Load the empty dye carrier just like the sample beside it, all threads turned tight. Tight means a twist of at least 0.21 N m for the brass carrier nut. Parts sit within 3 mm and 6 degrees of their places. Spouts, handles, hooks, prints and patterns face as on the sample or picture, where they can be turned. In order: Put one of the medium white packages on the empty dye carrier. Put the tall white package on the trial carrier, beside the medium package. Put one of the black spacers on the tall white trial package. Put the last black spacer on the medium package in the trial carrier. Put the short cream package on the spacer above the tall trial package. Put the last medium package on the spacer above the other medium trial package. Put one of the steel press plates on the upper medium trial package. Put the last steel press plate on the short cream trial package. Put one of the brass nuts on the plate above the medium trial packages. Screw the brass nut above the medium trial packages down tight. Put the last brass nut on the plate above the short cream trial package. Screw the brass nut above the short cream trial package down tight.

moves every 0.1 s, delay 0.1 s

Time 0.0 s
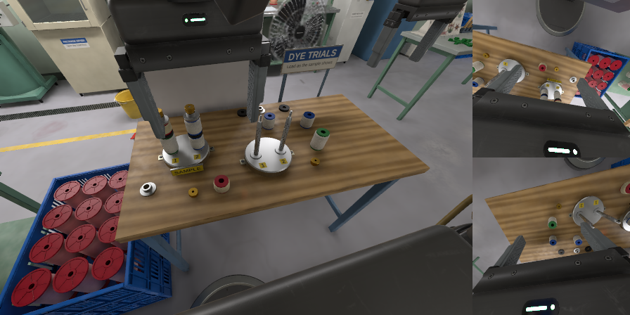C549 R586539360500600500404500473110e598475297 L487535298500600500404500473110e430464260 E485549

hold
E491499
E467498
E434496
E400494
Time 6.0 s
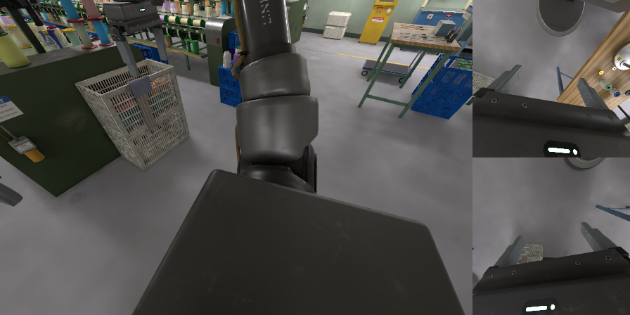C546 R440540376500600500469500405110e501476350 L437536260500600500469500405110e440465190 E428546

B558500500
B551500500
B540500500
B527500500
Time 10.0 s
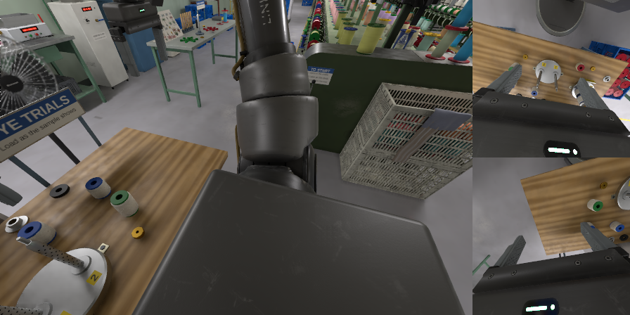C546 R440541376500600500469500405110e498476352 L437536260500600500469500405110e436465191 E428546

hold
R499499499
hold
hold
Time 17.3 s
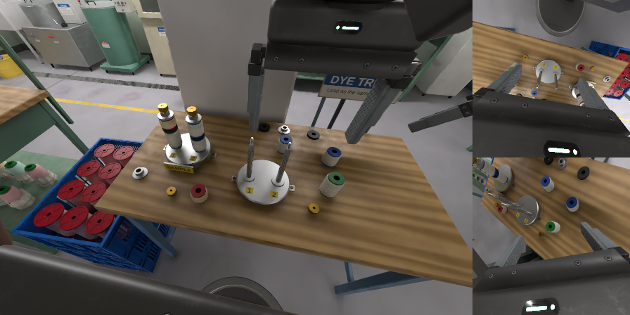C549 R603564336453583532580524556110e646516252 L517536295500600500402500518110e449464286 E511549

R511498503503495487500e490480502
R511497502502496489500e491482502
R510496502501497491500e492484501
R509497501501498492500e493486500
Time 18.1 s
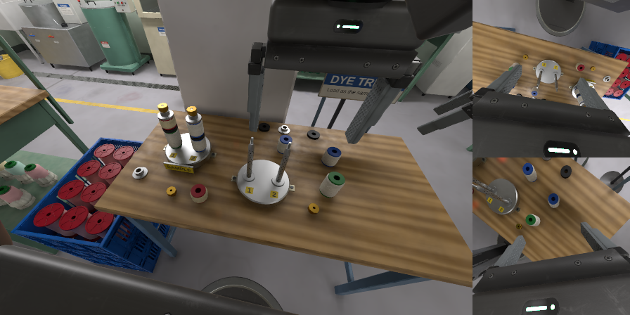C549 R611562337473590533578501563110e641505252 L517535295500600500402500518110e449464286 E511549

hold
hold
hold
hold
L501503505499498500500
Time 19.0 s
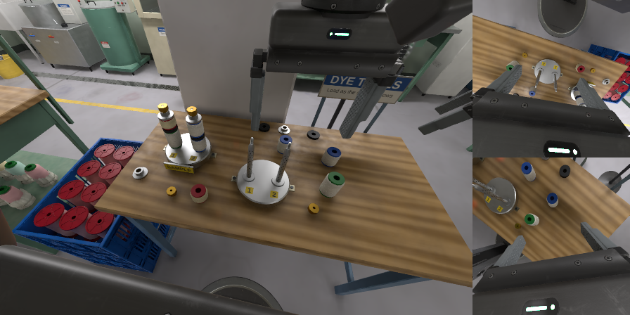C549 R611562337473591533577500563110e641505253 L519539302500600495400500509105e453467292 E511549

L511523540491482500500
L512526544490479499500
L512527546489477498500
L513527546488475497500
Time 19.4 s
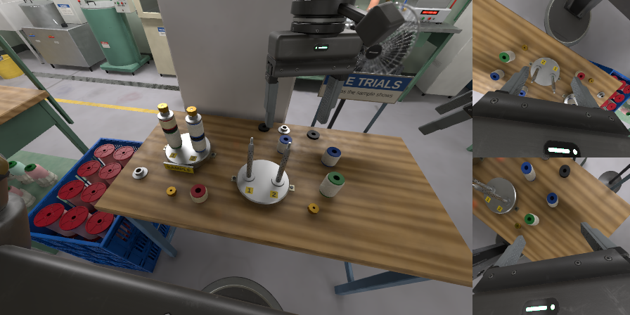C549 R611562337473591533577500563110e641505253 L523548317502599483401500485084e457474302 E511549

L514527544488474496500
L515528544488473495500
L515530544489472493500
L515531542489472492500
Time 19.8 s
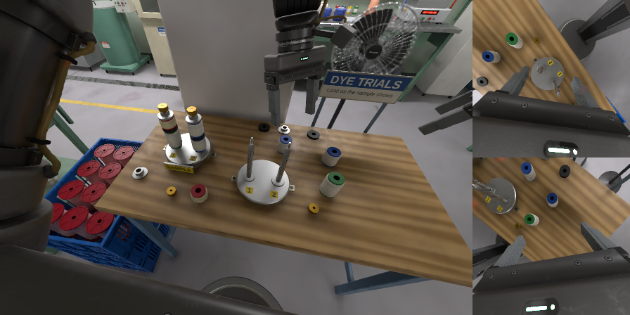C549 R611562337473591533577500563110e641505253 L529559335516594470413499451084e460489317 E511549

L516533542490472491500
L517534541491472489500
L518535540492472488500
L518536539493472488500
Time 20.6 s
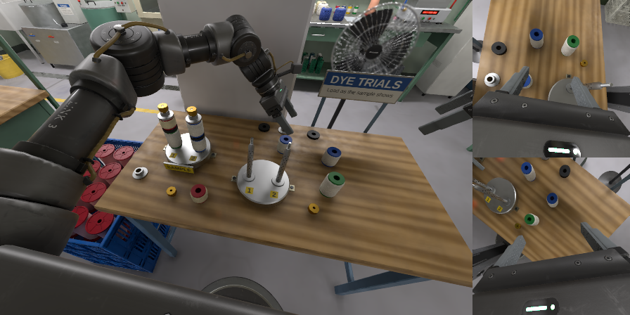C549 R611562337473591533577500563110e641505252 L543589367563575481471500404084e448530340 E511549

L515540535499478489500
L513536530500481490500
L510534525501484491500
L507527517501489494500
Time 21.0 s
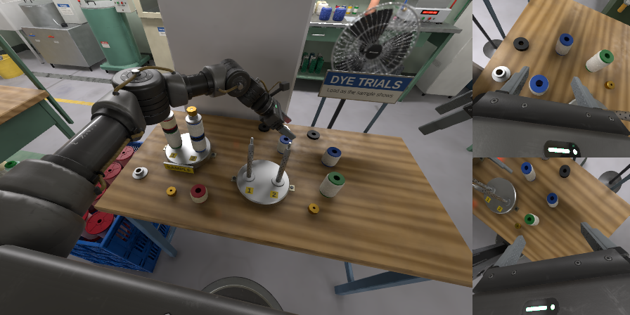C549 R611562337473591533577500563110e641505252 L548606380576565499499499400084e445550343 E511549

L504522510501494496500
L503517505
L501515502
R500500500 L501507501
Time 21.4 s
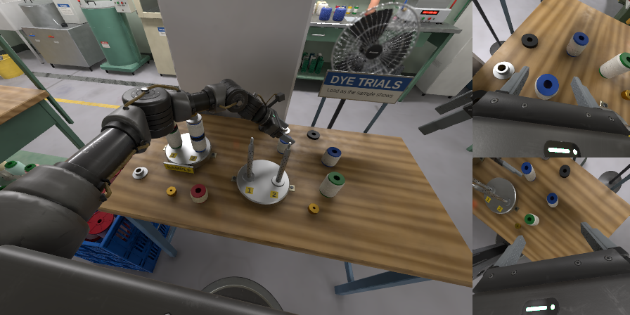C549 R611562337473591533577500563110e641505253 L549615384579562505507500400084e445560342 E511549

hold
L500499500500499500500
hold
hold
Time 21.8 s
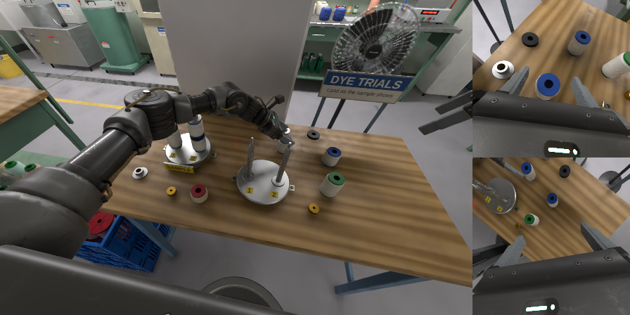C549 R611562337473591533577500563110e641505253 L550616384579561506507500400084e446561342 E511549

hold
L500503500
L500507500
L500514500
L501518501500501500500
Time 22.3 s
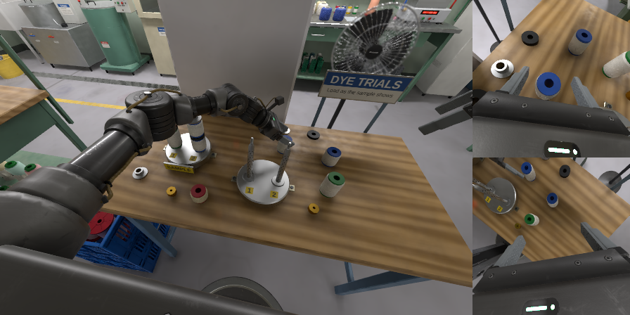C549 R611562337473591533577500563110e641505253 L550618384579562506507500400084e446562342 E511549

L501520500
L500519500
L499515500
L499509500
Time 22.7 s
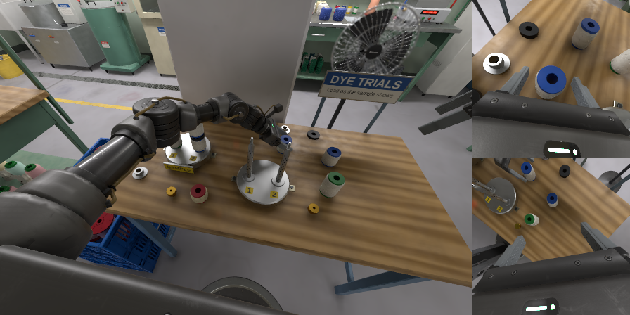C549 R611562337473591533577500563110e641505253 L550626385579562505506500400084e448566341 E511549

L500505499
hold
hold
L500499500500500500464
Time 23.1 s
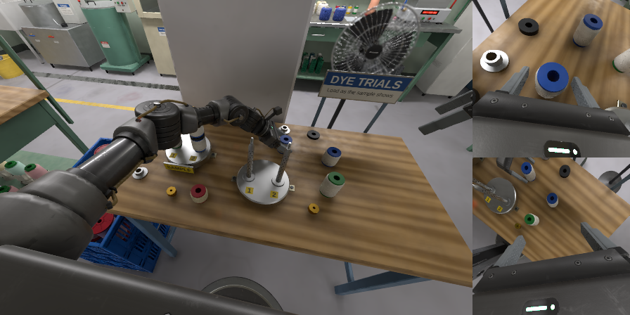C549 R611562337473591533577500563110e641505253 L550628384579562505506500400084e448568340 E511549

hold
hold
L500500500
hold
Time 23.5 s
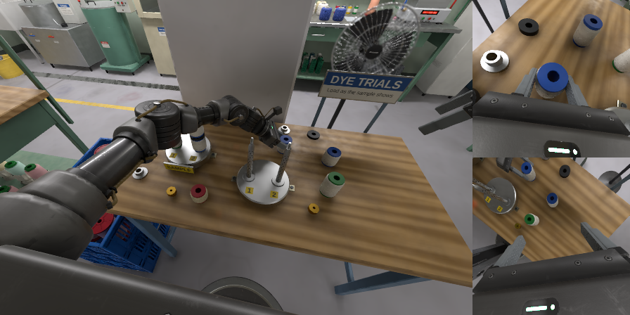C549 R611562337473591533577500563110e641505253 L550628384579562505506500400053e448568340 E511549

hold
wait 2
R496504500 L499494500
R491510499501500500500 L499487499
R485517499501501500500 L499477498501498500500
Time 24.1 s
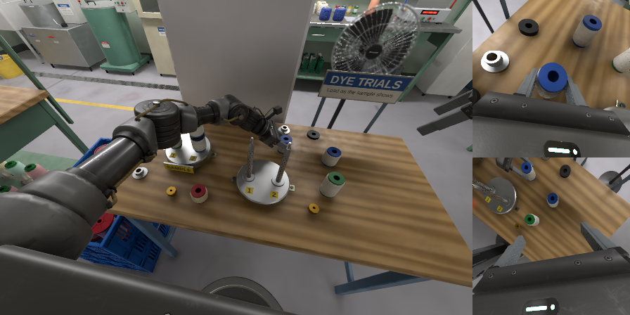C549 R609564337473590533577500563110e641506253 L550626384579562505506500400051e448567341 E511549

R480524498501501500474 L499469495500496500500
R473532498501502501500 L497458490500493500500
R468538497502502502500 L495452486500490500500
R465541497503503502500e503516510 L494449483500487500500e476480504
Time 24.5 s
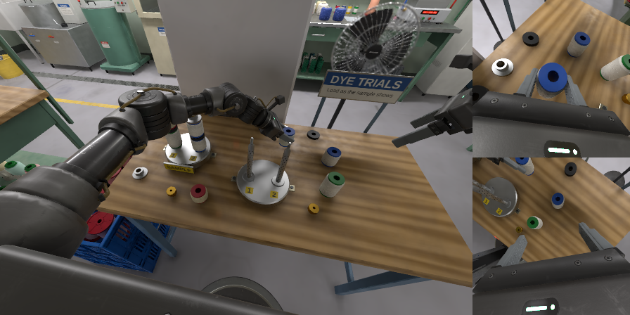C549 R601574336473590535579500562096e643510254 L549613382578562511514500401051e442561342 E511549

R464542497503503502500e501514513 L494449481500485500500
R464542497502503502500 L493449480500483500500
R465544497502503502500 L493448480500482500500
R470541498502502502500 L493450478500482500500
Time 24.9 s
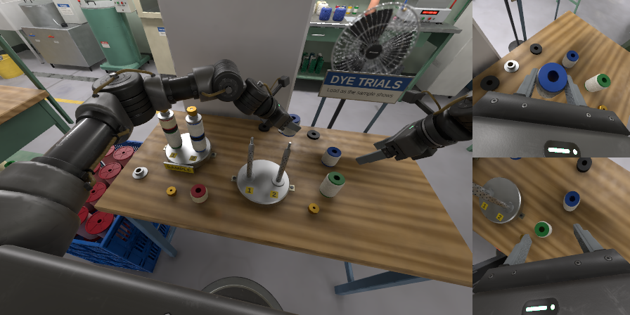C549 R586591335473588539581500558084e643516260 L546592374574561528536501407051e434552343 E511549

R476538498502502502500 L492451476500482500500
R484531499 L491454472499483500500
R490526499e498513512 L490459467499483500500
R495520499501500500500e498509508 L489468461499484501500e523443487
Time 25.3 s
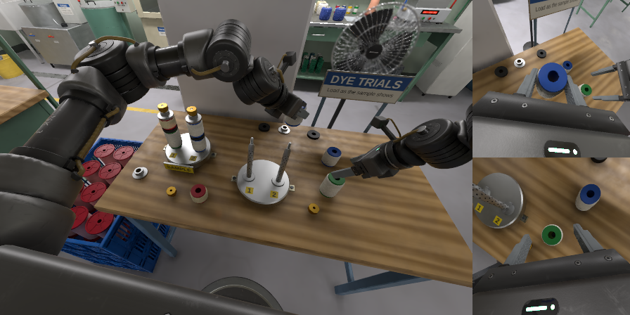C549 R577606335472587541583500556084e642524268 L542572364565561545557500418051e436537343 E511549

R498515499 L488479458500485501500e526432479
R500508499 L488491461500488501500e524434474
R501503500 L489500466500491501500e523444473
L491506475499493501500e521459476
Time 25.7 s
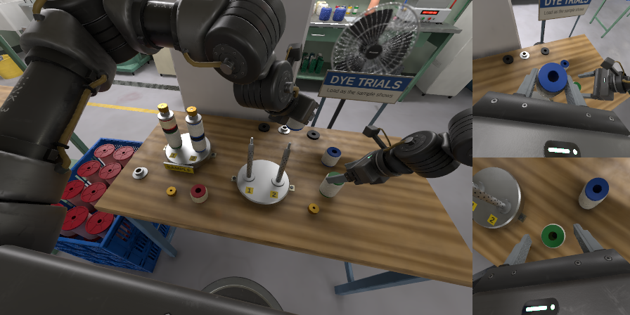C549 R576611335472586542583500556084e641527271 L538565348556560557572500430051e444513336 E511549

L493508482499495501500e518470480
L496509488e513481485
L498508492e508489491
L498505496
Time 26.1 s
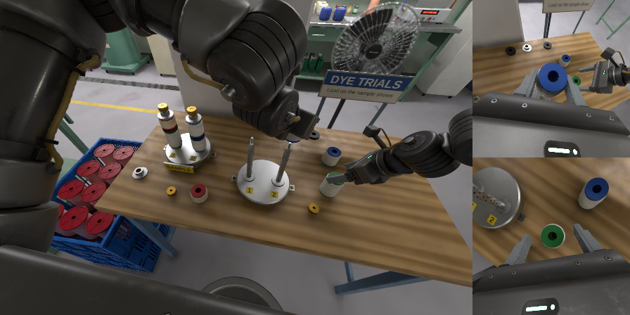C549 R577611335472587542583500556084e641527271 L535568341552561560575500434051e452499327 E511549

hold
L499501500500499500500
L500500500
hold
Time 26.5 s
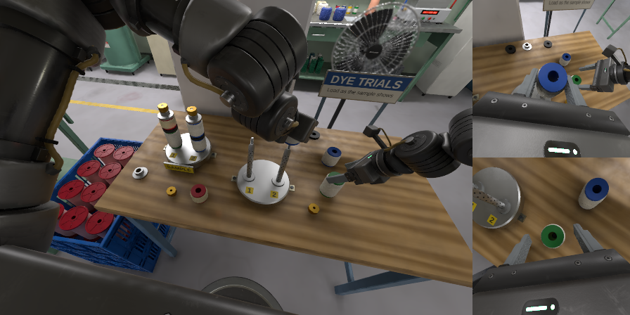C549 R577611335472587542583500556084e641527271 L535569340551561560576500435051e453498326 E511549

hold
R499503500 L500504500
R498507501 L500510501
R498515501 L500517501
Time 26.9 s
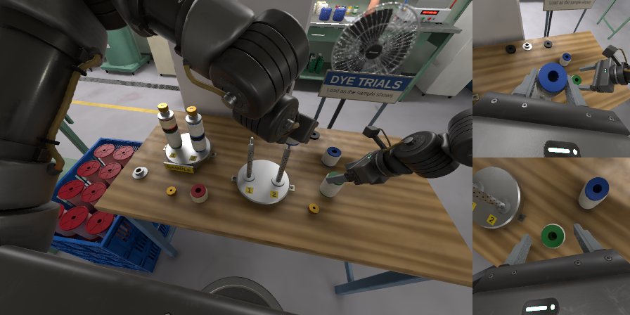C549 R577612335472586542583500556084e641527271 L535570341551561560576500435051e453499326 E511549

R499520501 L500521501
R499522501 L500522501
R500520500 L500523500
R500515500 L499527499
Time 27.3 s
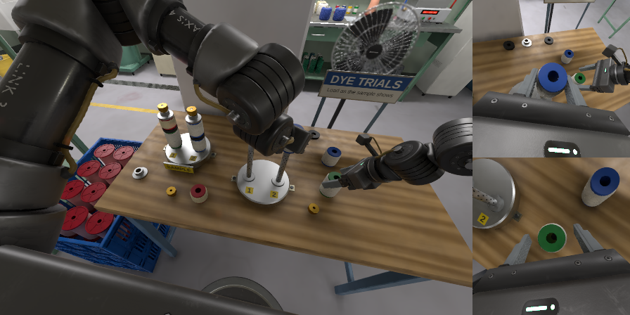C549 R576620335472587541583500556084e641532273 L535578341551561560576500435051e456504329 E511549

R500509500500500500464 L499533499
R500505500 L500544498498501501500e510530511
L501544499
L500542499
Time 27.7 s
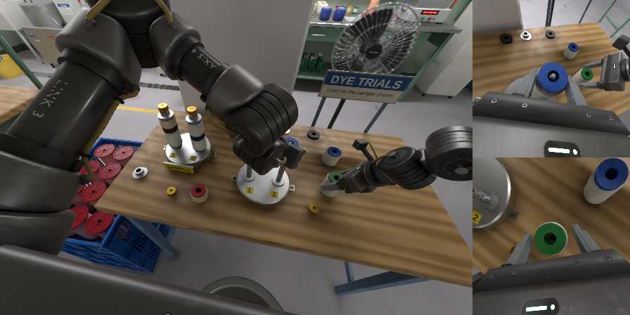C549 R576624335472587541583500556072e641535274 L535592341551561560576500435053e460513332 E511549

L500540498
L500541499
L500540499
L500533499e506527504
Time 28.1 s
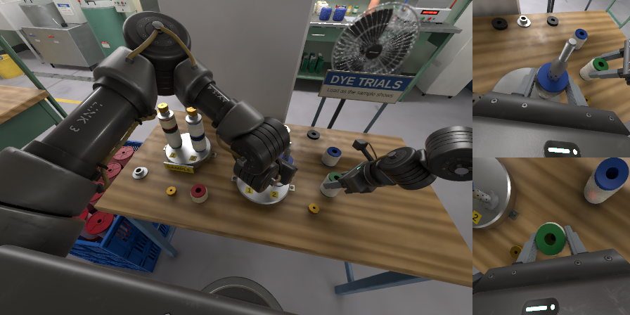C549 R576624335472587541583500556051e641535274 L535608341551562560576500435055e463527336 E511549

L500525499e505519502
L500515499e501513502
L500510498500500500519
L500505499
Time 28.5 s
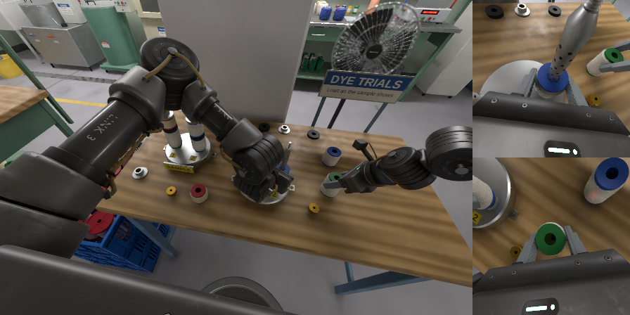C549 R576624335472587541583500556051e641535274 L535618341551561560576500435055e464537337 E511549

hold
hold
hold
hold
hold
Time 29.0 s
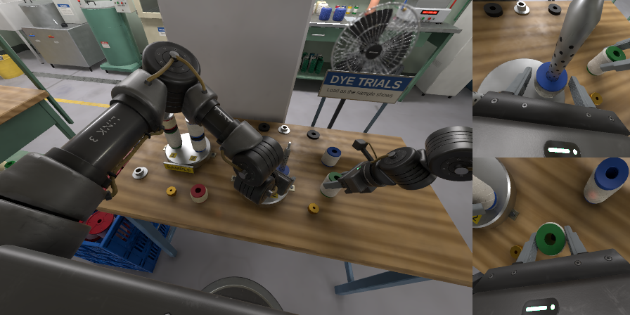C549 R576624335472587541583500556051e641535274 L535619341551561560576500435074e464538338 E511549

hold
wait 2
L500494500
L500486499
L500476499
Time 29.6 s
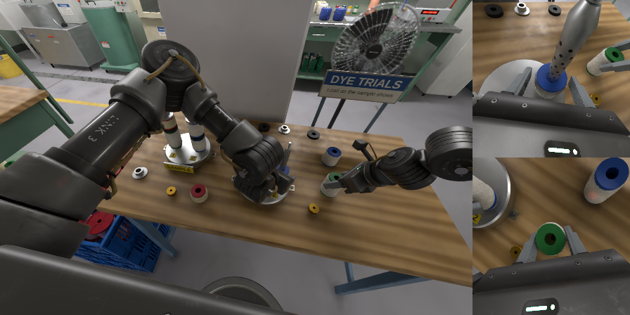C549 R576624335472587541583500556051e641535274 L535617341551561560576500435074e464537337 E511549

L499467499
L498457496
R500498500 L497450491
R500493500 L496448485499500501500e502439477
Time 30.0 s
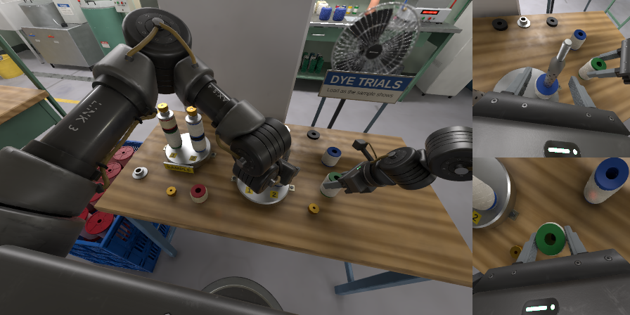C549 R576624335472587541583500556051e641535274 L535603340551561560576500435074e464526335 E511549

R499486500 L495449480499500501510e503432468
R497476500 L492450476499500501500e498436466
R495467500499501500500 L490452479499500501500e488450473
R491457502499502500500 L489457502499500501500
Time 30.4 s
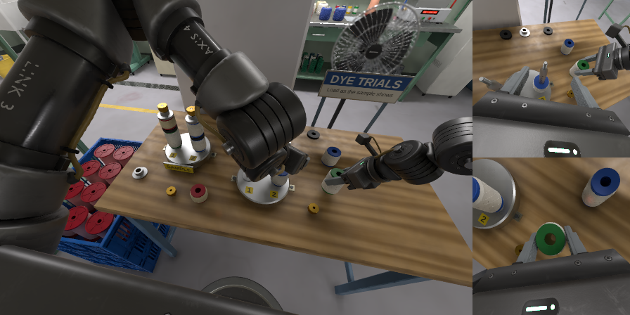C549 R575617336472586542583500556051e640532274 L532582332551563559576500435084e464501325 E511549

R486450503500503500500 L489466528499500501500
R483447504500504500500 L491480548
R482446505500504500500 L494490556498500501500
R482446504500504500500 L497499558e463526521
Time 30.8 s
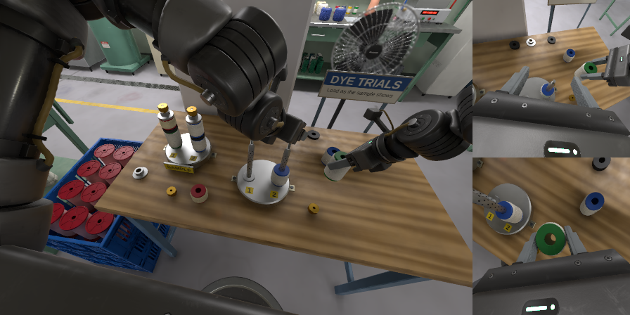C549 R570597336474587543585500552051e638520273 L529570343550564558576500435084e448496325 E511549

R481446503500504500500 L498503557499500501500e471525517
R476448503500505500500 L498508556e479527516
R469453505500505500500 L498513555499500501500e486528515
R461460507500504500500 L499520554e493529513
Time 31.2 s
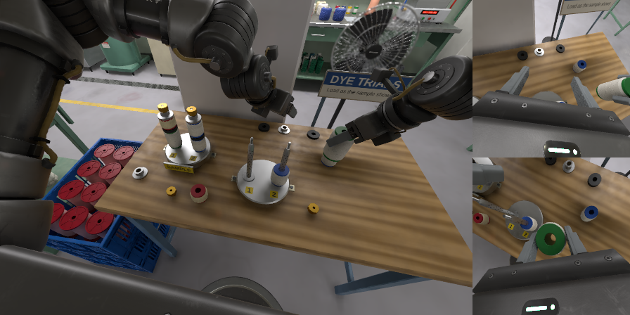C549 R561575338476586544589500546051e629504274 L528572366549566557576500435084e436506333 E511549

R456466508500504500500 L500525552499500500500e498529512
R451474508500505500500 L502530550499500501500
R448482508500505500500e449475521 L502533547
R445491508500504500500e446481522 L503538543
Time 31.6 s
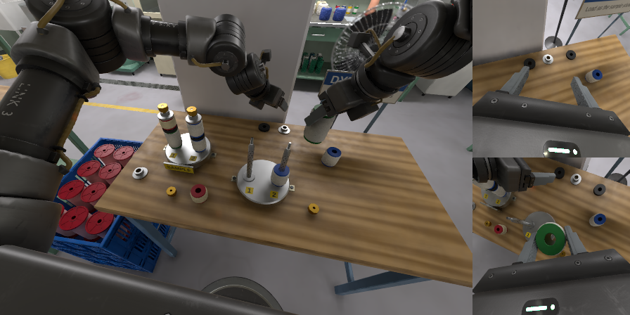C549 R543563341480587545591500541051e613491279 L528582387548568555576500435084e435518338 E511549

R445496508500504500500e446487521 L503540541500500500500
R445499508500504500500e446492521 L504542539499500501500
R449500508500503500500e448494517 L505543538
R458500506500502500500 L505544536499500501500
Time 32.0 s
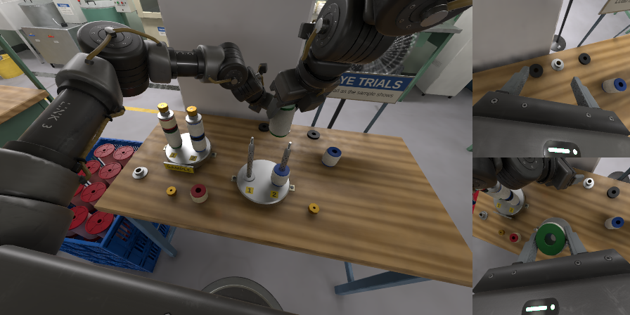C549 R521561344483587546594500535051e591485288 L529598404547570554575500434084e441531341 E511549

R466499504501502500500 L505544535
R477501503 L505542530
R485504502 L505539524500500500500
R493508501500500501500 L503533516
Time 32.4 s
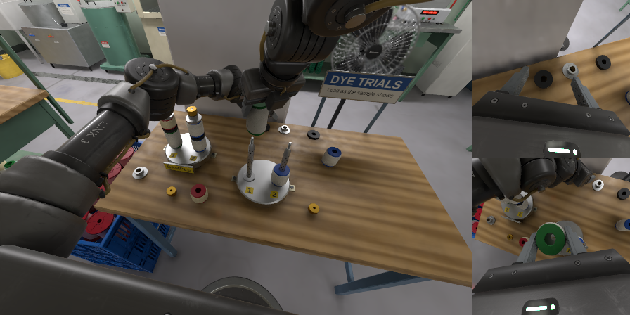C549 R508562346484587547594500533051e575484292 L530615418547571553575500434084e451546342 E511549

R498509500 L503528509
R501507499 L502521504
L502516501
L501508500
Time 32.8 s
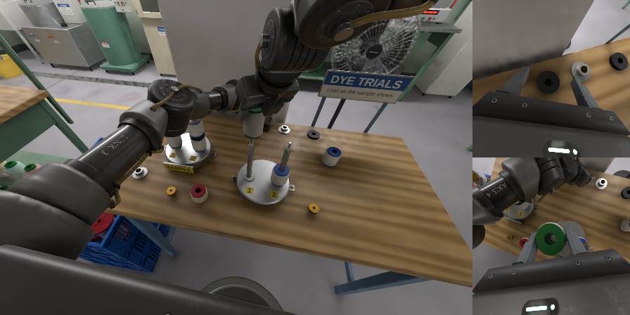C549 R507565346483587547594500533051e574486294 L531626422547571553575500434084e458556340 E511549

hold
hold
hold
R500504500 L500504500500500501500
R500509500500500499500 L500508500
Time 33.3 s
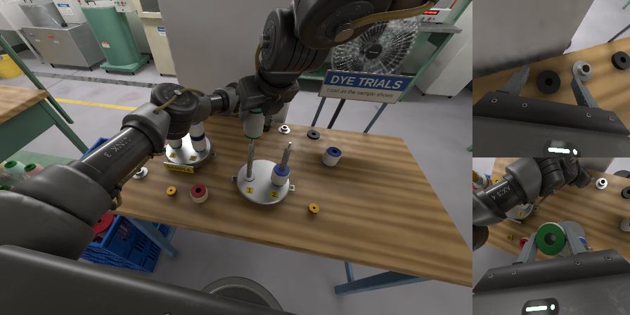C549 R507565346483587547594500533051e574486294 L531627422547571553575500434084e459558339 E511549

R499517499 L500513500
R499520499 L500515501
R499523500 L500514500
R501524500 L500510500500500500460
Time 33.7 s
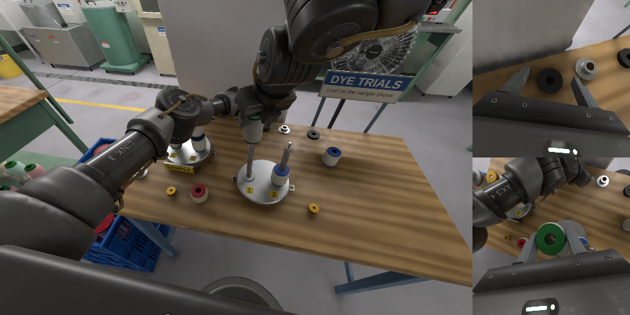C549 R507571346484587547594500533051e573489297 L531632422546571553575500434084e461562338 E511549

R501527499e497513510 L500504501500499500460
R500531499e495515512 L500502500500499500460
R500542498e494522517 L500500499500500500460
R500544500499500500500e494526518 L500501501500500500490
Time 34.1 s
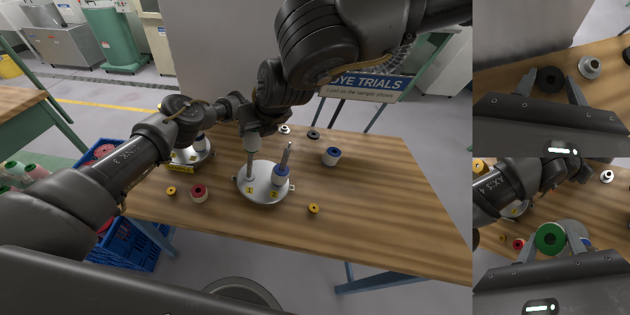C549 R507581346484586548594499533053e572494301 L531634422546571553576500435055e463564338 E511549

R500543500e494527517 L500501501500500500490
R500540499 L500501499500500500490
R500540499
R500539499
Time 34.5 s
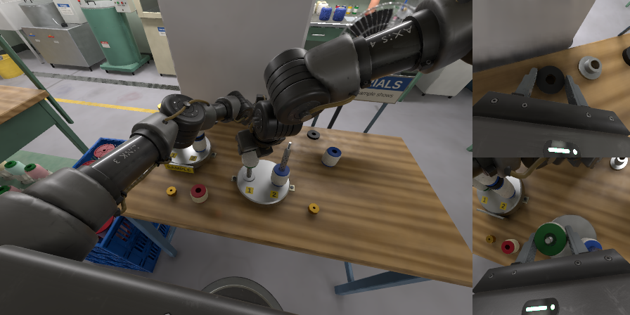C549 R507598346484587547595500533054e569505308 L531634422546571554576500435055e463564338 E511549

R500533499
R500524499500500500504
R500516500
R500510499500500500519
